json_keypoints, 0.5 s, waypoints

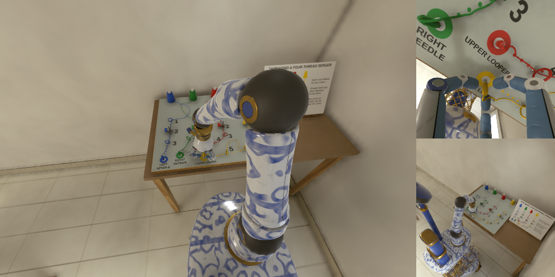R 408 118 803, 1 1 -100, 19 -98 0, 28, tips 0 -22 133, 19 11 132, -19 11 133. Base. Head -6 51. Camera 15 142 1426, 62 -7 -78, -11 -99 0
{"arm": {"points": [407.5, 117.5, 922.8, 403.5, 141.7, 803.0, 412.8, 94.6, 802.7], "thumb": [0.0, -21.8, 132.9], "index": [19.2, 11.0, 132.4], "middle": [-18.9, 11.2, 132.6]}, "base": [0.0, 0.0, 0.000], "head": [-0.113, 0.897]}

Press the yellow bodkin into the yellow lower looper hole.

{"arm": {"points": [407.2, 117.4, 922.9, 404.3, 136.7, 803.0, 411.6, 100.0, 802.8], "thumb": [0.0, -15.8, 132.9], "index": [15.2, 9.0, 132.4], "middle": [-14.9, 8.2, 132.6]}, "base": [0.0, -0.1, 0.000], "head": [-0.111, 0.897]}
